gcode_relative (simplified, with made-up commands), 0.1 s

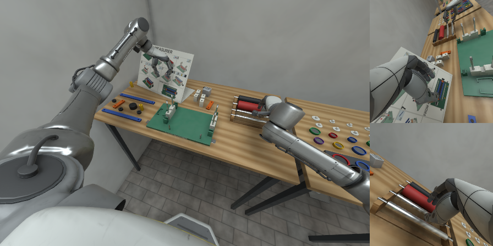R 724 -163 101, 41 0 -91, 91 0 41, 32, tips 15 27 135, 25 74 135, 7 75 135, -11 75 131. L 759 403 183, 0 0 -100, -50 87 0, 40, tips 14 -23 134, 25 -79 135, 6 -79 135, -12 -79 131. Base. Camera 131 29 541, 63 24 -73, 35 -94 0

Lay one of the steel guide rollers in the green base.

T1 G91 G1 X0.3 Y0.3 Z-0.4 A0.0 B0.0 C0.0 S31.8
T2 G91 G1 X0.0 Y0.0 Z0.0 A0.0 B0.0 C0.0 S40.1
